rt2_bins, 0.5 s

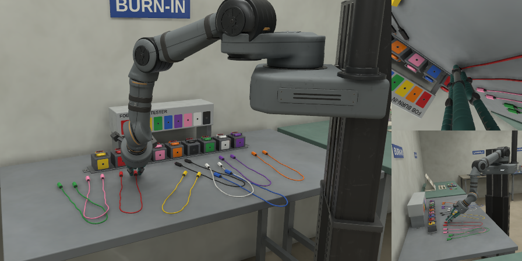R 576 -244 24, 29 -66 -69, -27 64 -72, 17. Base. Camera 113 973 526, 19 -95 -26, -98 -20 0

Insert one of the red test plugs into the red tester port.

0 128 127 124 128 128 128 220 128 128 128
